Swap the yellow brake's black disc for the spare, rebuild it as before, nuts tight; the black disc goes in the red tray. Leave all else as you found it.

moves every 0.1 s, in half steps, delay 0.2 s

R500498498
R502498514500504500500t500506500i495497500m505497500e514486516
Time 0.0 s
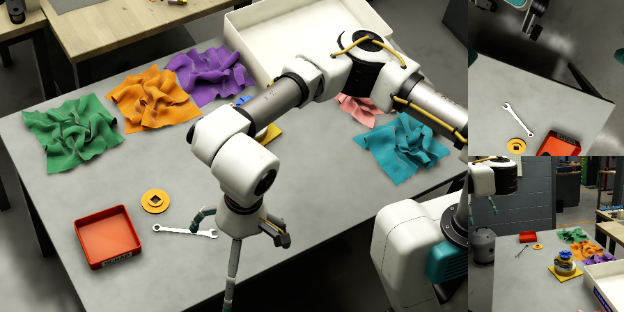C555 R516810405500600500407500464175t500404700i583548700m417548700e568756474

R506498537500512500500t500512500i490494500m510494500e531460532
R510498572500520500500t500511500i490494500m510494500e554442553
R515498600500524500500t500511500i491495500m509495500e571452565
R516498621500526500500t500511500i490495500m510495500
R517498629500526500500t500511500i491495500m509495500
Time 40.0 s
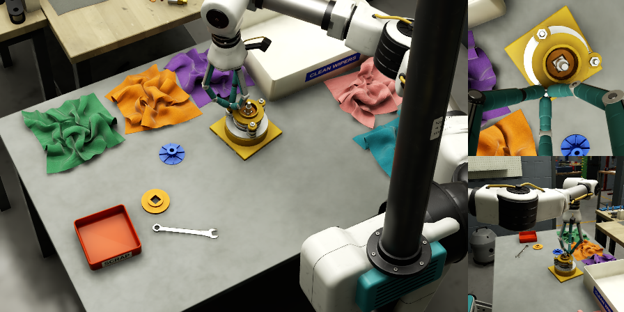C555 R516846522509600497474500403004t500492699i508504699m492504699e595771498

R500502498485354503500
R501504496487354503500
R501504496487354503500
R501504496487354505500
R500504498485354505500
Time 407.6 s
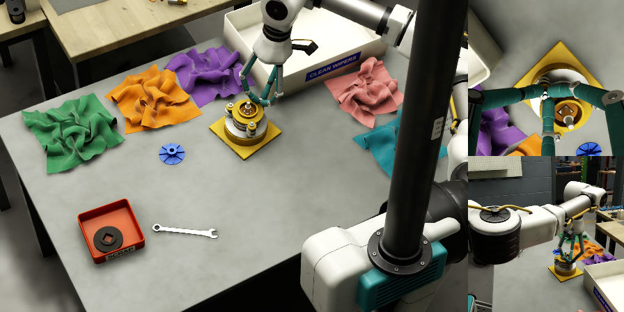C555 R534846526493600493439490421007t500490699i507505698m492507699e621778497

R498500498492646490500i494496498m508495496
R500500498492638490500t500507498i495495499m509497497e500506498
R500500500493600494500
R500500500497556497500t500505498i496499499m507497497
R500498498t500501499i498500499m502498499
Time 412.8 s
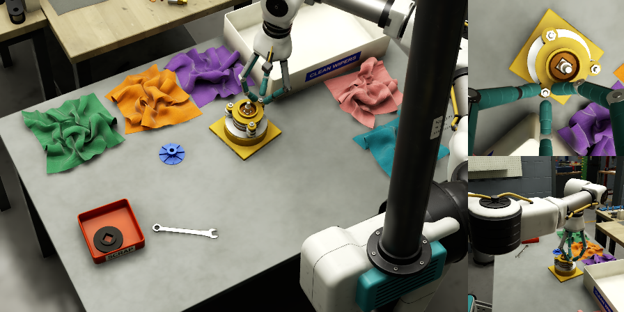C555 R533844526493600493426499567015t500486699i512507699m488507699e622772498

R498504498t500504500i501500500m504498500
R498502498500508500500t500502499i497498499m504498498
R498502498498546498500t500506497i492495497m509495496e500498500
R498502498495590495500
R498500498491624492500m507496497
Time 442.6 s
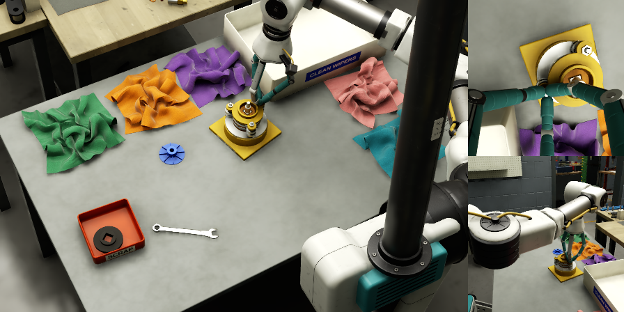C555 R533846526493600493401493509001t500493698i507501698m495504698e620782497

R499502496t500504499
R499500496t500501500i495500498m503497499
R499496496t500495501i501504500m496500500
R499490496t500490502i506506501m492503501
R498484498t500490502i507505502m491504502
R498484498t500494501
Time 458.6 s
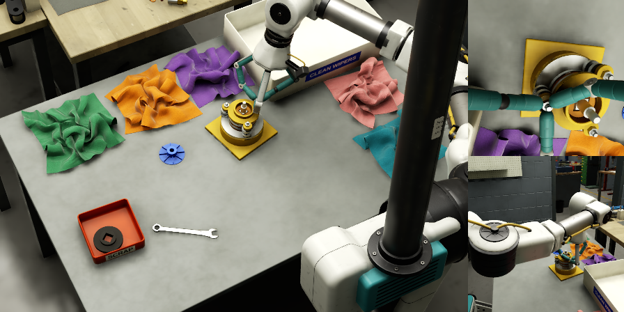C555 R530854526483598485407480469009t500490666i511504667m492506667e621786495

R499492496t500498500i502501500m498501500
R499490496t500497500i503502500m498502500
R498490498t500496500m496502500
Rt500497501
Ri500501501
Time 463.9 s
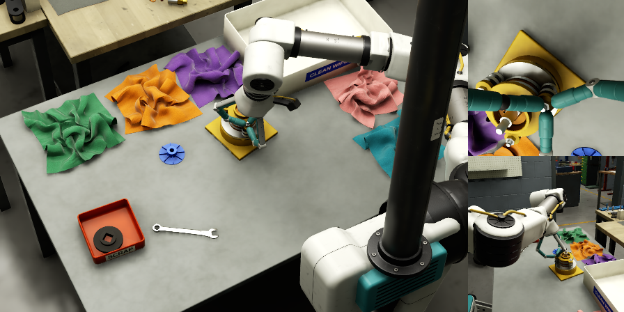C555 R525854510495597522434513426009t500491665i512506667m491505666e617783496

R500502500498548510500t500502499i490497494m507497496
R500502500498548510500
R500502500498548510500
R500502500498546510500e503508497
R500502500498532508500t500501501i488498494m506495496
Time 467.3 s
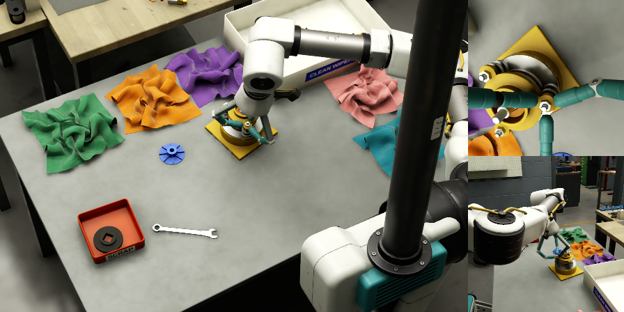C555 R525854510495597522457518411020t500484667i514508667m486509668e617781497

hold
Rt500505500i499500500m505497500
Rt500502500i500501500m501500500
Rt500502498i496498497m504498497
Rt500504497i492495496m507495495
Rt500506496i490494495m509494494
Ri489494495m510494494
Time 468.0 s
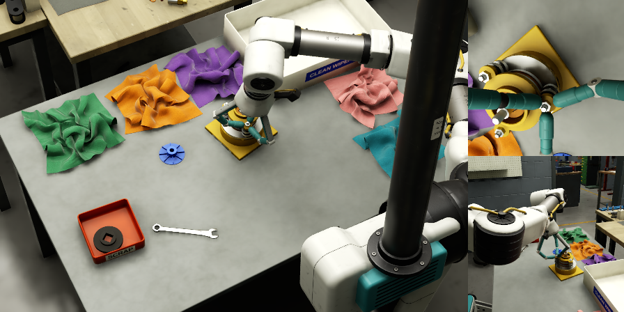C555 R525854510495597522457518411013t500489667i513507668m489507668e618781497

Ri489495494
Rt500504498i490495494m509495494
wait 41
R500500500
hold
hold
hold
hold
R500496500
R500494500
hold
hold
hold
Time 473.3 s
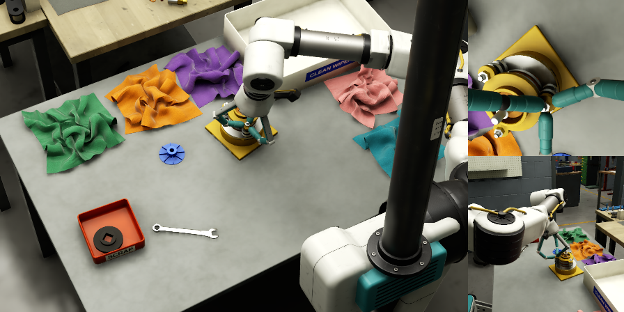C555 R525854510495597522457518411011t500491665i513507668m489506668e618781497

hold
R498498500
R498500500
Ri490494494
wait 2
R498500500499516504500
R498500500498532508500
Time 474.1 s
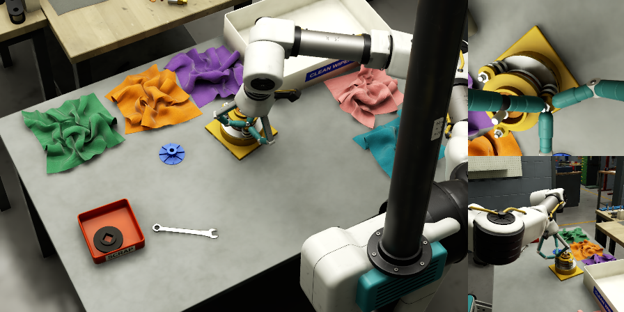C555 R525854510495597522457518411009t500491665i512507667m491505666e618781497

R498500500498546510500
R500500500498550510500e500508498
R500500498497552512500
R500500498497552512500
R498500498497554512500
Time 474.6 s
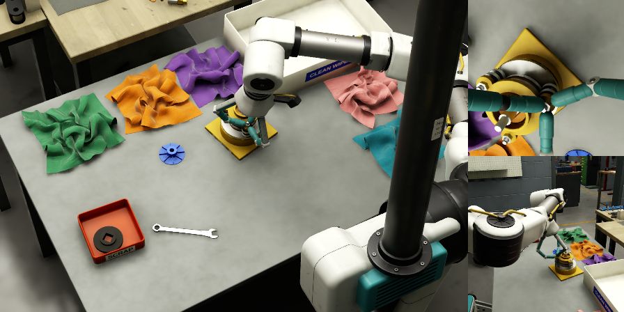C555 R525854510495597522439515422009t500492665i513505667m492506666e617783496

R498500498497554512500i489498495m506494496
R498500500497554512500
R498500500497550512500
R498500500498536508500i488500496m505492496
hold
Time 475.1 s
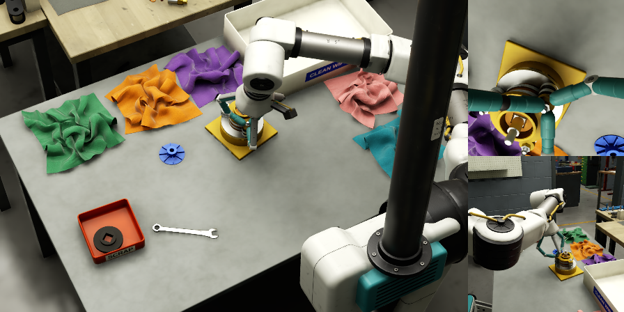C555 R525854510495597522414507450010t500492664i514503667m492507666e618785496

Ri488502496m505491496
hold
Ri487503496
hold
Rt500501500i494501498m503495498
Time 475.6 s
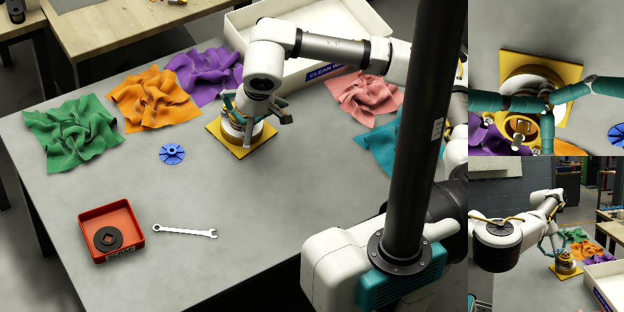C555 R525854510495597522407504464009t500492664i514502667m491507667e617786495

R498498500t500499500i500499500m501500500
R498496500i501500500m499500500
R500494500500502500500t500498500i501501500m498501500
R500492500t500498500i502502500m497501500
R498490498t500498500
R498490498t500498500m498501500
Rt500497502i499502501m498500501
Rt500496503i498503501
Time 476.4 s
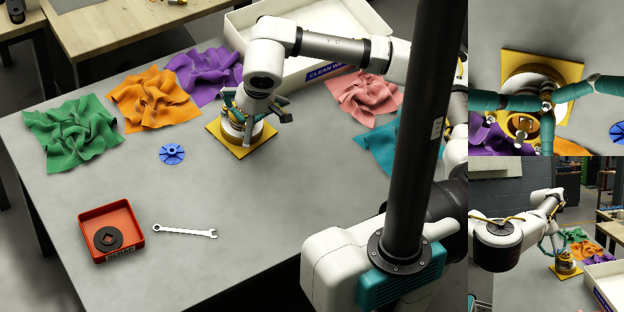C555 R525853510495597522407504465015t500489664i516504667m489508667e617786495

Ri498503500
Rt500498501m499500500
hold
R499496496
R499484496
R498466498
R500444498
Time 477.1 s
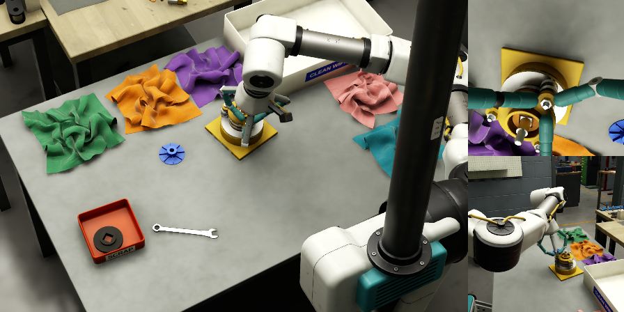C555 R525853510496598522407504465019t500484667i514508667m486508667e617786495

R500426498
R500418498
R498420498
R498442498
hold
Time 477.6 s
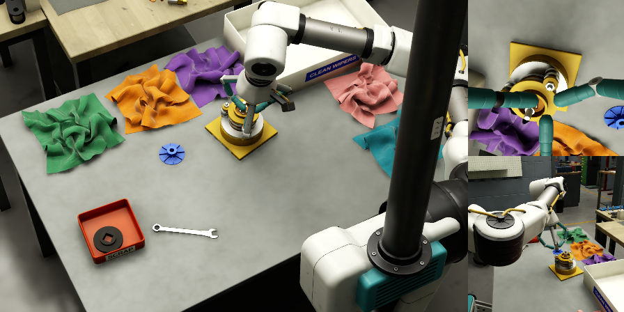C555 R525842510495597522407503464019t500484667i514508667m486508667e617781497

hold
hold
hold
Rt500499501i500501501m500500501
Rt500490511i508505511m492504511
Rt500466527i528517527m472516527
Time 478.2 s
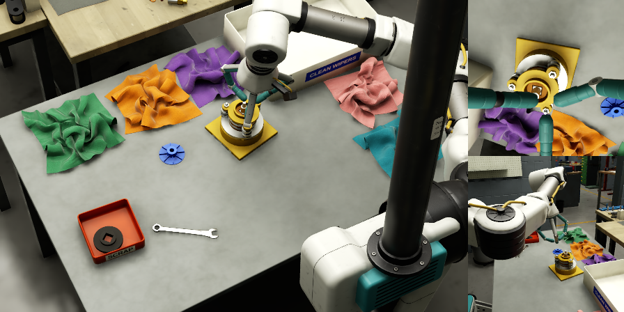C555 R525835510495598522407504465019t500484667i514508667m486508667e616778498

Rt500440529i552530529m448530529
Rt500442517i556532517m444532517
hold
Rt500483499i515508499m485509499
Ri503502499
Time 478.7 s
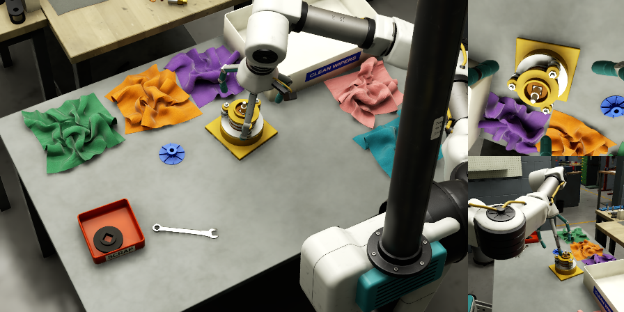C555 R525835510496598522407504465146t500421701i569540701m431540701e616778498

hold
R500498498500496500500t500503500i498499500m503499500
R500498498501474494500t500509500i493496500m508496500
R498498498503450488500t500512500i490494500m510494500e505484503
R498496498503432484500t500511500i491494500m509495500
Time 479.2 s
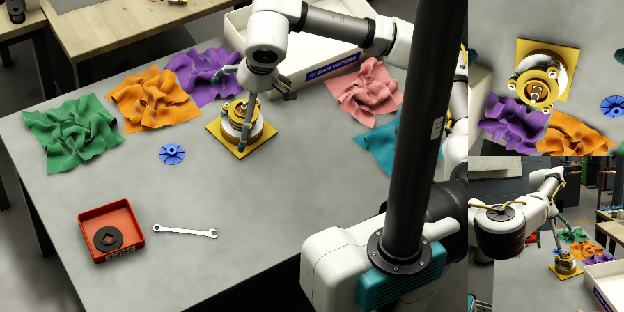C555 R525835510495598522407504464175t500405700i583548700m417548700e616778498

R498496498503426484500t500511500i490495500m509495500
R500498498504424482500t500511500i490495500m508495500
R500498498504422482500t500511500i490495500m508495500
R498498498504422482500t500511500i491494500m508495500
R498498498504422482500t500511500i491494500m509495500
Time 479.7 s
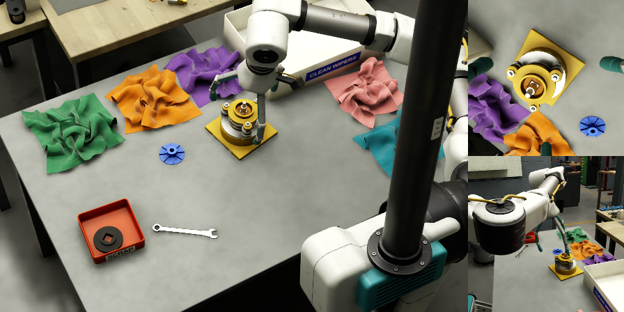C555 R525835510495597522431513428139t500425700i566538700m434539700e617775498

R498496498504422482500t500511500i490494500m509495500
R500498498504422482500t500511500i490494500m509495500
R500498498504422482500t500511500i490494500m509495500
R500498498504422482500t500511500i490494500m509494500
R500496498504422482500t500512500i490494500m509494500
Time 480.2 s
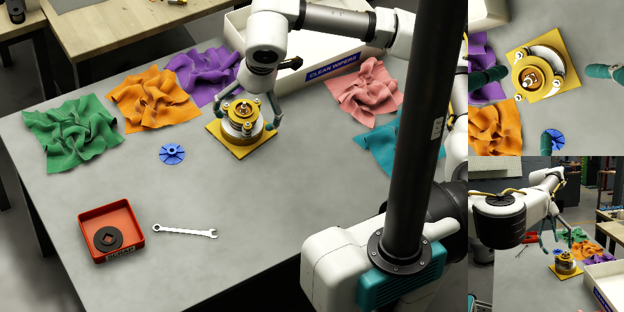C555 R525835510496597522482521404103t500444700i550529700m448531700e617772499

R498496498504422482500t500512500i490494500m510494500
R498498498504422482500t500512500i489494500m510494500
R498498498504422482500t500513500i489494500m511494500e503482503
R498496498504422482500t500513500i489494500m511494500
R500498498504422482500t500513500i489494500m511494500
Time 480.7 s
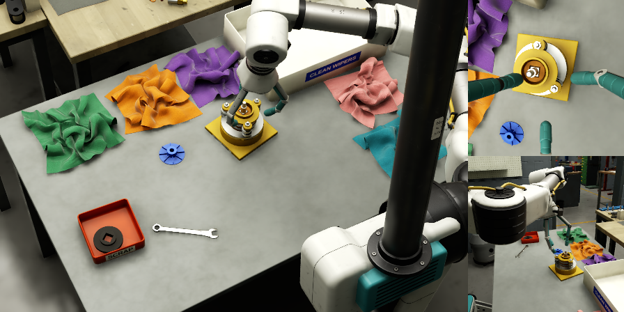C555 R525835510496597522539522410065t500464700i533519700m463521700e617769499

R498496498504422482500t500513500i489494500m512493500
R500498498504422482500t500506500i489494500m512493500
R500498498504422482500t500504500i495497500m511494500
R500498498504422482500i496498499m506497499
R498498498504422482500t500505498i495497498m504498498
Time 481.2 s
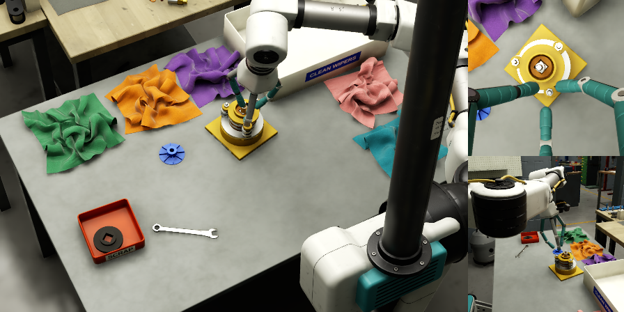C555 R525835510496597522583516446024t500484700i516509700m482511700e617765500

R498496498504422482500t500501500i499499500m501499500
R499496496504422482500t500499500
R499500496499426484500
R501514496488446487500
R501530496475470491500
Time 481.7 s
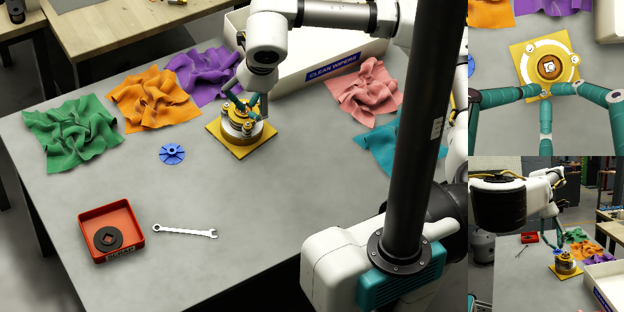C555 R525835510495597522600505499014t500487699i511506699m488507700e617763500

R501544496477488493500
R499546496
R499532496
R499516496
hold
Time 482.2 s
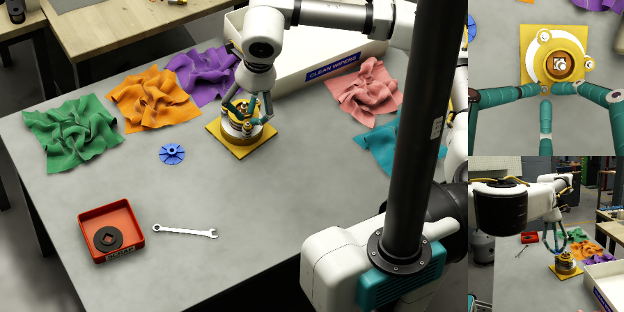C555 R525841509498599510597500523015t500486699i512507700m488507700e616766500

hold
hold
hold
R500506498500502500500
R500512498500504500500
R500514498
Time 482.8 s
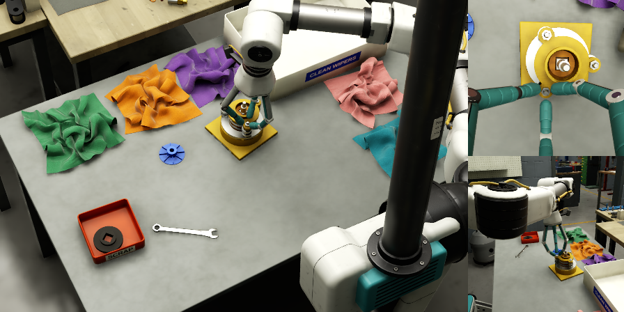C555 R525844509498599510597500523015t500486699i512507700m488507700e616767500

R500510498
R498506498500502500500
hold
hold
Rt500502500i500498501m501499500
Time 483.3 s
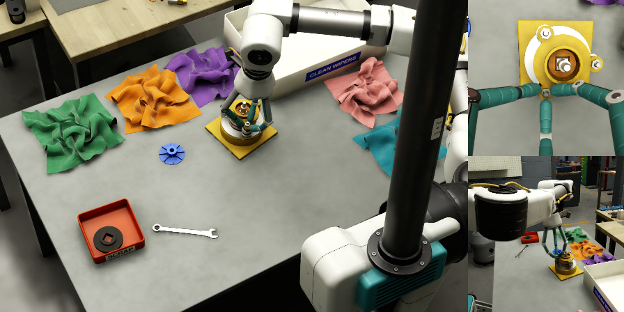C555 R526846509498600510598500521014t500486699i510507699m488507700e616768500

Rt500505500i498497501
Ri497497500
Rt500505500i496497500
Rt500499500i500499500
R500500498t500504498i495496498m507496497
Rt500507497i491494496m511494496
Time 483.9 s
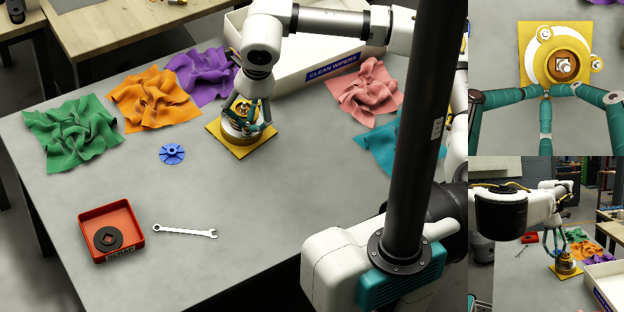C555 R525846509498600510598500520010t500489700i509506700m489506700e615768499

Rt500508497m508496497
R500502498500506502500t500507498i492495497m508496497
R500502498499536504500i493496498m509495497e506502499
R500502498498572508500
R500502498498600510500m508494497
R500502498498612510500
R500504498498616510500
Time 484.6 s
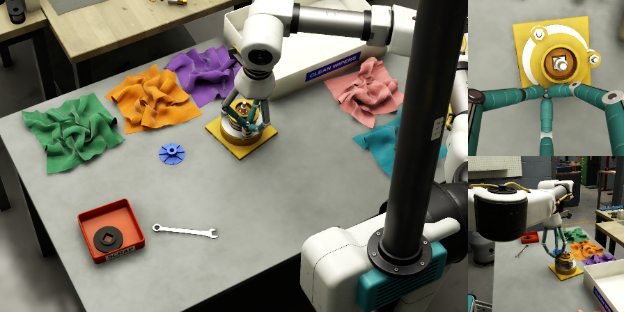C555 R525846509498600509600502504006t500491699i507504699m491507699e616768499

R500504498498616510500
R500504498498618510500i492498498m504497499
R500506498498618510500m505496499
R500506498498618510500
R500506498497618512500e503514497
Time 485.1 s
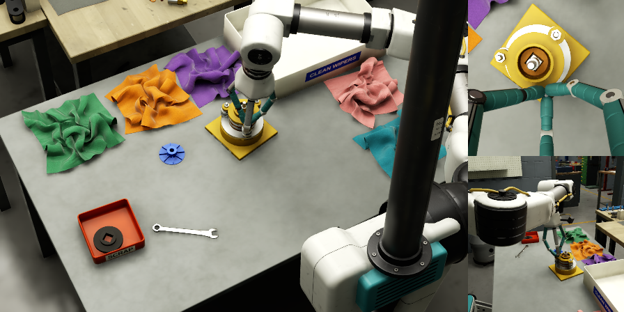C555 R525846509498600510572508431002t500493699i508500698m495504697e616771499

R500506498497618512500
R500506498497618512500
R501506496498618510500
R501504496498612510500
R501504496499580506500
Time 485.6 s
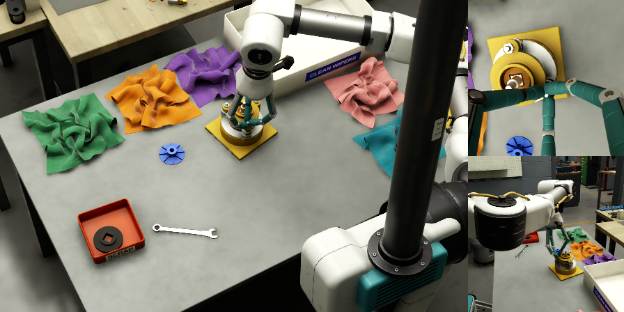C555 R525846509497600510496510401003t500493699i508498698m496507698e616774498

R501504496499544504500
hold
R498504498
hold
Rt500506498i491503498
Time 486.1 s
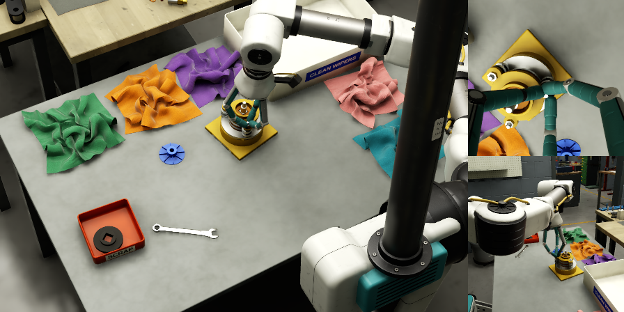C555 R526846509498599510448507415003t500493699i507496698m497508698e616776498

hold
R499502496
R499500496t500503499i495501499m501496499
R499496496t500499500i500500501m501500500
R499492496i501500500m499501500
R501484496t500499500i501501500m498501500
R500482498t500498500i501502499m497501500
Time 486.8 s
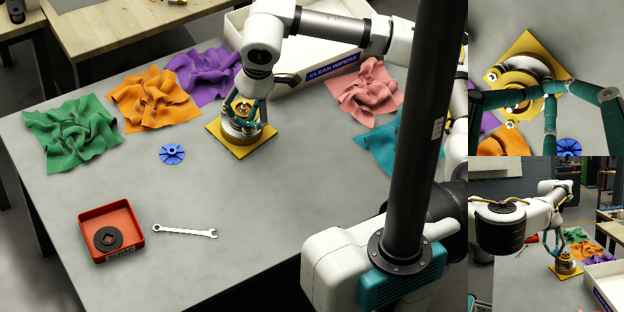C555 R525846509498600510447507415005t500491699i509497699m498508698e616776498

Rt500495500i504506500m494501501
R498492498t500495500i504508500m493500501
Rt500496500i503507501m494499501
Rt500498501i501504501m496499501
Ri500502501
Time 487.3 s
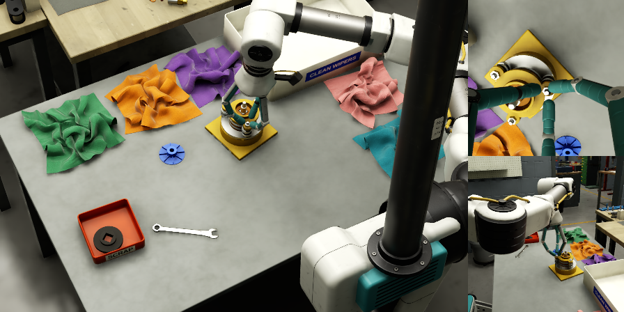C555 R526844509498600510447507415015t500486699i513504698m490509698e616775498

R500500498t500501500i498501500m500499500
R500508498500492500500t500504499i495498499m504497499
R501514496500486498500t500501500i499500500m500499500
R501516496500486498500t500504499i495498499m504497499
R498512498t500499501i501501501m498501501
hold
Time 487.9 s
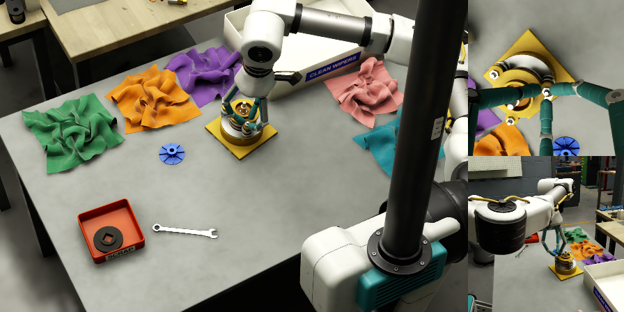C555 R526845509498600510450507414012t500487699i511506699m490506699e616776498

hold
Ri503502501
Rt500504500i500500501m502498500
Rt500506500i497499501m504497500
Rt500506500m505497500
Rt500501500i497498501m505498500
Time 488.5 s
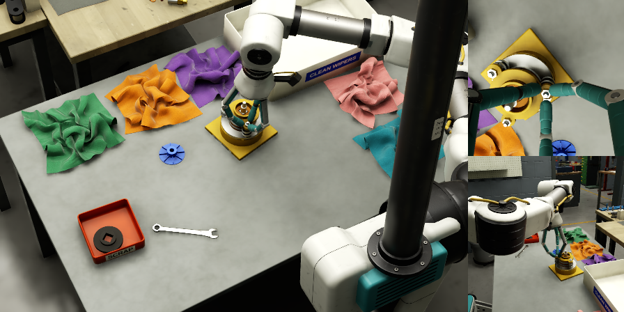C555 R525846509498600510453507412012t500487700i510505699m488507700e616776498

Rt500505498i498499499m504498498
Rt500509496i492496497m509495496
hold
R500504498i492495497
R499506496500502500500t500506498
R499506496500516502500
R498506498500530502500
R500506498499542504500
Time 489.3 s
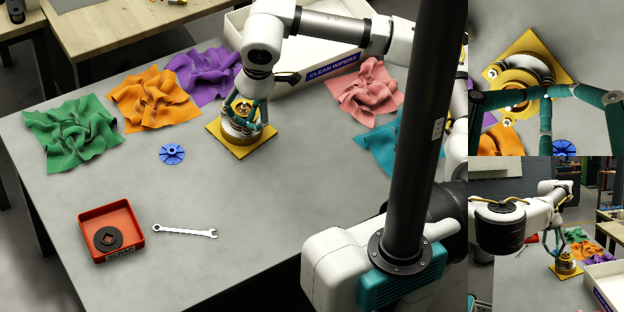C555 R525846509498600510453507412003t500493699i507504698m493504699e616776498

R500506498499546504500i495498498
R500506498499548504500
R500506498499550504500t500508498i492498498m507494497
R499506496499550504500t500506498i492499498m505494497
R499506496499550504500
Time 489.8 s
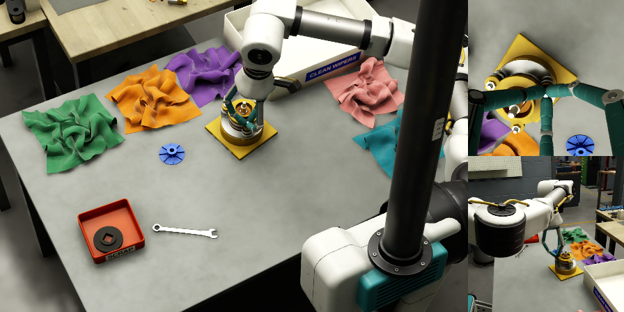C555 R525846509498600510432505427003t500493699i507502697m494505699e616777498

R499506496499550504500t500508497i491497497m508494497
R498506498499546504500t500510497i489496497m509493497
R500506498499534504500i488496496m510492496
Rt500511496i486495495m511491495
hold
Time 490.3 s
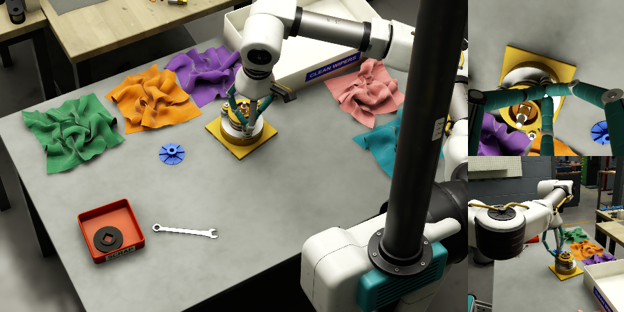C555 R525846509498599510411502455002t500493699i508501698m495505698e616779497

hold
hold
R499504496
R499502496t500511496m511491495
R498500498t500506498i490498497m507493497
R498496498t500498500i499503500m498498500
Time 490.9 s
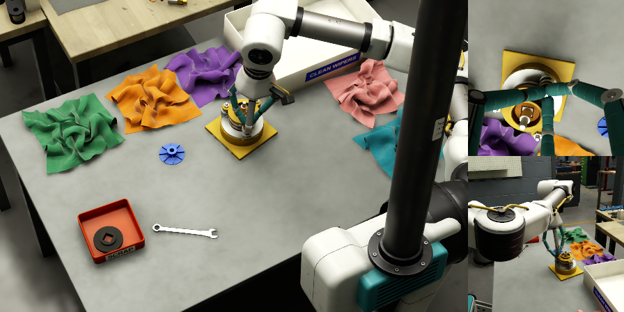C555 R526846509497599510407501462002t500494698i508501698m495505698e616780497

R499490496t500492501i505506501m492502501e499490504
R499484496t500491501i506507501m491503501
R500484498i506505502m493503501
R500488498t500498500i502502501m497501500
hold
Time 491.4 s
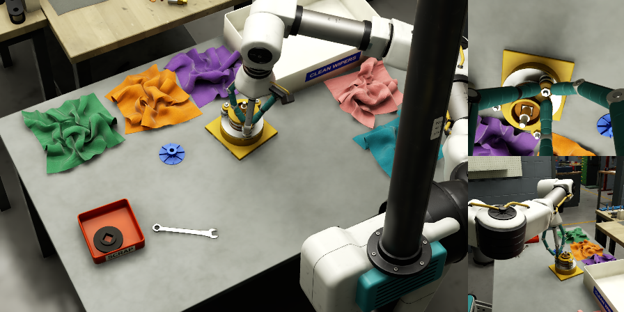C555 R525844509497600510407501462017t500485700i513507699m487507699e616779498

Rm501500500
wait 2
R498488498
R498478498
R498468498
R498466500498494498500t500502500i498499500m501499500
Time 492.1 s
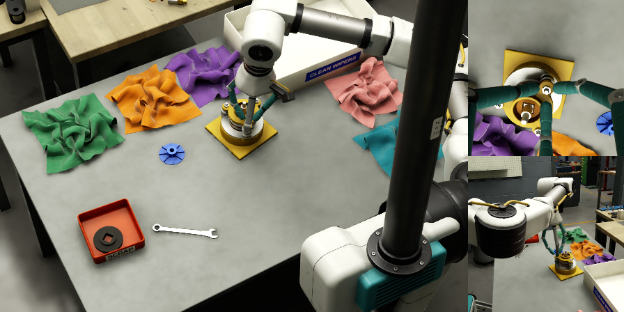C555 R526843509497600510407501462019t500484699i514508700m487508699e616778498

R493468505497460493500t500504499i494496498m505497498
R487474512494422489500t500502500i499499500m501499500
R479482520493394486500
R473488529491382484500
R466492536491376486500
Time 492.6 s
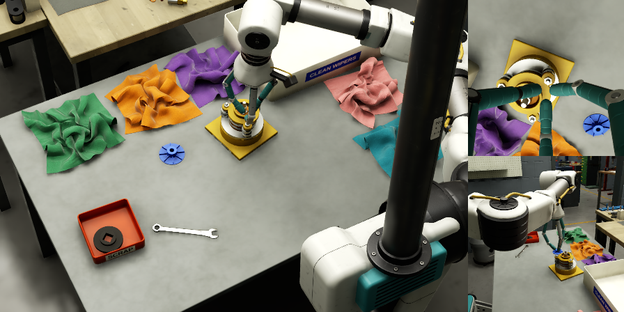C555 R524837510499600507420504440013t500487699i511506699m489506699e614774499

R460494541488374487500
R460498541488374491500
R463502537485374493500
R468508532485374493500
R474514525485380495500
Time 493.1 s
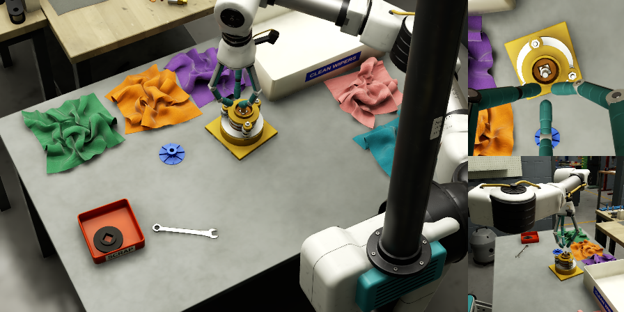C555 R518836518505600501496501400015t500486699i512507700m488507699e602770499

R482520517488414497500
R490526510494452499500
R495528503
R498526500
R498518498
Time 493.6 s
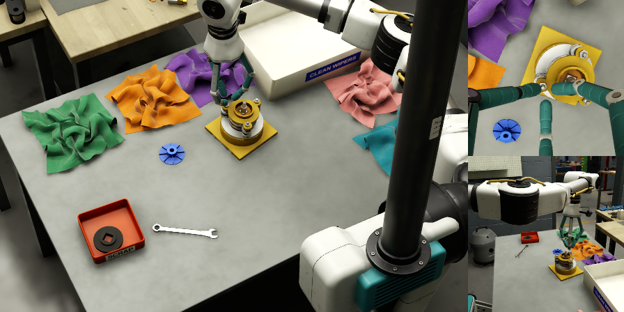C555 R514840522510599496557492418015t500486699i512507700m488507699e592768498

hold
hold
hold
hold
R500506498502504500500
R498514500502508500500
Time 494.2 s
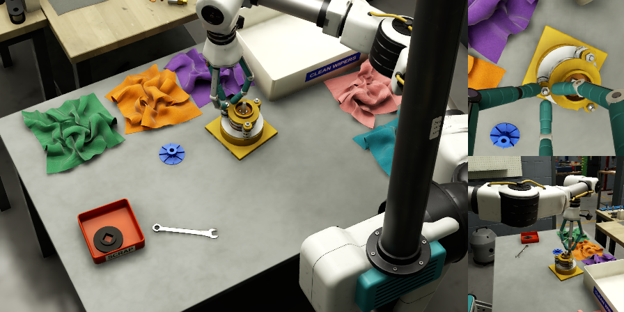C555 R513844522509600497558492419015t500486699i512507700m488507699e592770498

R498516500
R498510498500506500500
R500506498
hold
Ri501503501
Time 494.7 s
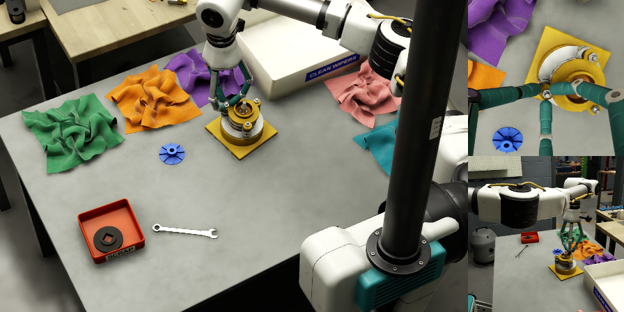C555 R513846523509600497554493416013t500486699i511505699m488507699e592771498

Rt500503500i499501501m502499500
Rt500505500i497500501m504498500
Rt500505500m504498500
Rt500505500i496499500m504498500
Rt500501500i498500500m502499500
